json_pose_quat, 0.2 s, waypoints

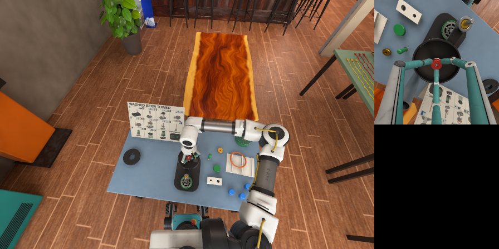R 439 -19 188, 0 0 -100, 10 99 0, 24, tips 0 -18 198, 15 9 198, -16 8 199. Base. Camera 110 -7 1114, 53 -1 -85, -2 -100 0
{"arm": {"position": [0.439, -0.019, 0.188], "rotation": [0.000, 0.050, 0.999, -0.001], "gripper": 0.024, "thumb": [0.000, -0.018, 0.198], "index": [0.015, 0.009, 0.198], "middle": [-0.016, 0.008, 0.199]}, "base": [0.000, 0.000, 0.000]}

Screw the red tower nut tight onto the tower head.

{"arm": {"position": [0.439, -0.019, 0.187], "rotation": [0.000, 0.011, 1.000, 0.000], "gripper": 0.010, "thumb": [0.000, -0.019, 0.198], "index": [0.016, 0.009, 0.198], "middle": [-0.017, 0.008, 0.199]}}
